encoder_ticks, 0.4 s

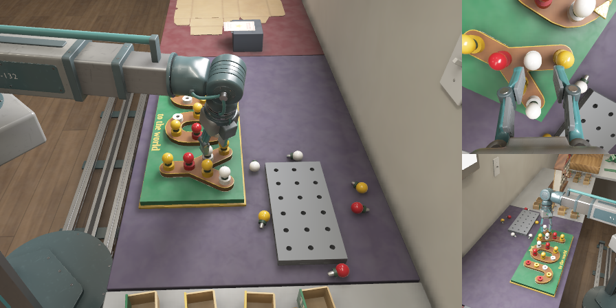R joints 55 89 66 66 15 -99 -130, 410 -420 857, 11 29 -95, 97 -26 3, 39. Torso joints 593. Base. Camera -62 -899 1457, 54 49 -69, 67 -74 0
2678,3062,66,66,2217,917,574,39,593,0,0,2048

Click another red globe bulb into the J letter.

2677,3079,82,82,2140,1093,414,39,593,0,0,2048
